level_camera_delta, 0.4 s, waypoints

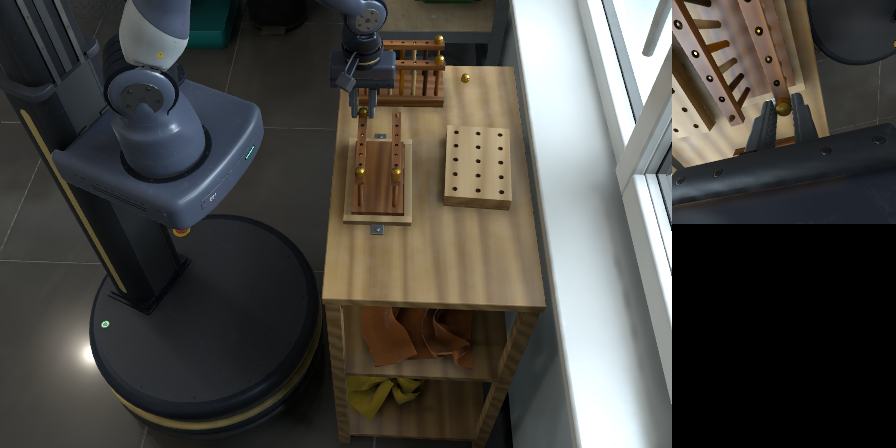R 16 874 909, 0 100 0, -100 0 7, 20. Base. Camera 992, -3 80 60, 100 4 0

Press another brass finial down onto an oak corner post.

R500498499500500500512 B500500500
